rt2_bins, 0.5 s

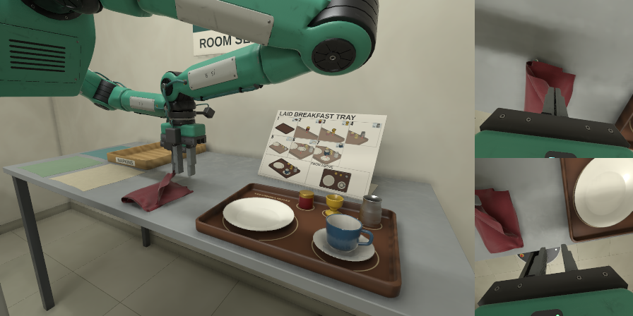R 290 -246 141, 0 -1 -100, -1 -100 1, 30. L 417 -89 84, -1 11 -99, 0 -99 -11, 2. Base. Camera -176 -677 335, 84 49 -25, 51 -86 0

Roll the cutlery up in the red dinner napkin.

0 128 128 128 128 128 128 185 139 109 107 160 129 128 254 128 128 128
